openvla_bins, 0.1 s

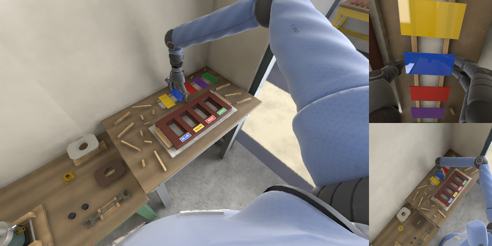R -42 -195 1039, 0 59 80, -60 -64 48, 115, tips 0 -72 177, 15 65 178, -15 65 178. Base. Head -13 53. Camera 746, 0 -60 -80

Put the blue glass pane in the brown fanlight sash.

128 127 125 128 128 128 166 128 130 128 128 126 127 128 127 128 128 128 128 128 128
